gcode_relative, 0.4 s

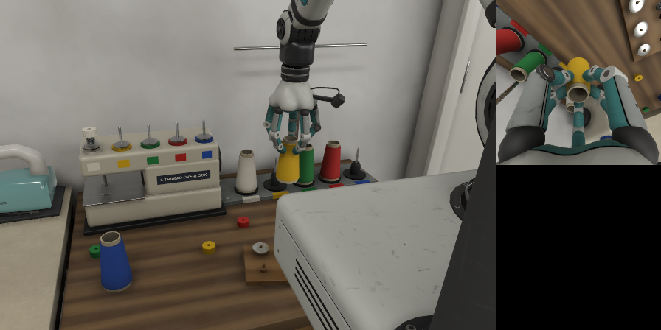R 618 11 173, 0 0 -100, 13 99 0, 34, tips 0 -25 146, 24 -8 146, 15 20 146, -14 20 146, -24 -8 146. Base. Camera -156 340 524, 86 -26 -44, -28 -96 2

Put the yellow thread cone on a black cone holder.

G91 G1 X74.7 Y-5.8 Z22.6 A-0.1 B-0.3 C-0.7 S18.9
